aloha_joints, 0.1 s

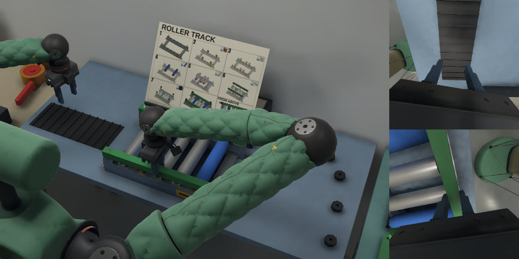R joints 117 40 -117 133 -81 70 -3, 539 -92 98, 0 0 -100, -100 -1 0, 25. L joints 104 65 -97 119 -82 92 -47, 657 339 160, 0 0 -100, 98 -19 0, 51. Torso joints 591. Base. Camera -390 -682 1322, 65 32 -69, 43 -90 -1
[1.813, 1.139, -1.686, 2.082, -1.438, 1.606, -0.826, 0.47, 2.049, 0.692, -2.039, 2.326, -1.410, 1.220, -0.058, 0.23, 0.591, 0.000, 0.000, 0.000]

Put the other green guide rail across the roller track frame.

[1.812, 1.140, -1.687, 2.083, -1.440, 1.604, -0.826, 0.47, 2.044, 0.687, -2.051, 2.329, -1.423, 1.209, -0.051, 0.00, 0.592, 0.000, 0.000, 0.000]
